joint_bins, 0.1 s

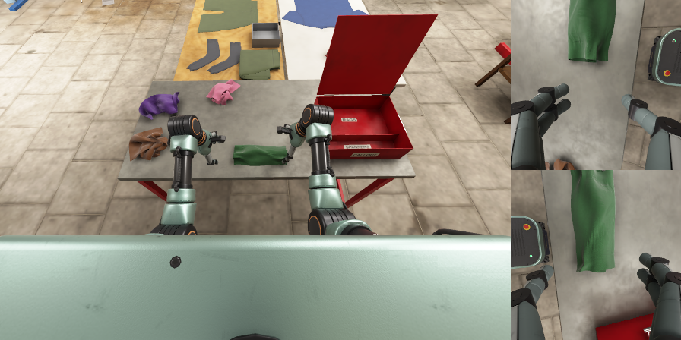R joints 18 -9 88 7 -93 3, 555 -129 988, 21 28 -94, 98 -3 20, 115, tips 0 -67 146, 12 65 146, -12 65 147. L joints 11 -6 97 4 -93 1, 529 153 987, 26 -17 -95, -96 -2 -26, 70, tips 0 44 146, 12 -43 147, -12 -42 147. Torso joints 896. Base. Head 0 63. Camera 112 -14 1638, 45 1 -89, 0 -100 -1

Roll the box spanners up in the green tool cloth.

127 131 130 132 127 128 232 128 128 128 128 128 128 128 128 128 127 124 130 123 127 127 142 128 128 128 128 128 128 128 128 128 128 133 146 128 128 128
